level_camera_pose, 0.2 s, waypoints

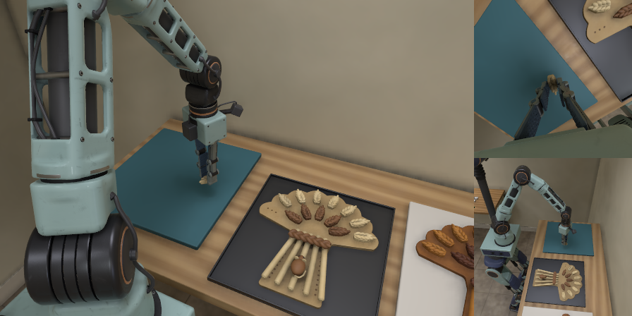R -80 584 712, -1 100 1, 63 1 -78, 21. Base. Camera 674, -1 60 80, 100 1 0
R480646428499600501563501422021 B500500500

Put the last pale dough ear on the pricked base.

R489646425499600501535501406021
